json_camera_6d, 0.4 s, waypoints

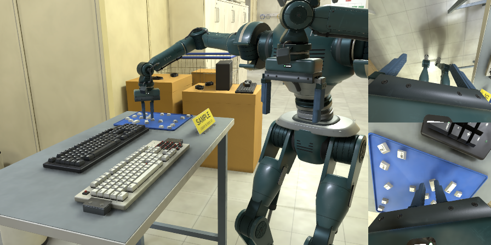R -162 -30 1493, 3 96 27, -98 8 -17, 23. L 239 -23 747, 3 96 27, -72 -17 67, 110. Base. Camera 419, -3 -96 -28
{"right": {"position": [-0.162, -0.030, 1.493], "rotation": [0.189, 0.263, -0.946, -0.982, 0.078, -0.174], "gripper": 0.023}, "left": {"position": [0.239, -0.023, 0.747], "rotation": [-0.696, 0.217, -0.685, -0.718, -0.172, 0.675], "gripper": 0.110}, "base": [0.000, 0.000, 0.000]}

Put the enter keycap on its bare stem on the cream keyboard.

{"right": {"position": [-0.175, -0.028, 1.506], "rotation": [0.203, 0.263, -0.943, -0.979, 0.082, -0.188], "gripper": 0.023}, "left": {"position": [0.239, -0.023, 0.747], "rotation": [-0.696, 0.217, -0.685, -0.718, -0.172, 0.675], "gripper": 0.110}, "base": [0.000, 0.000, 0.000]}
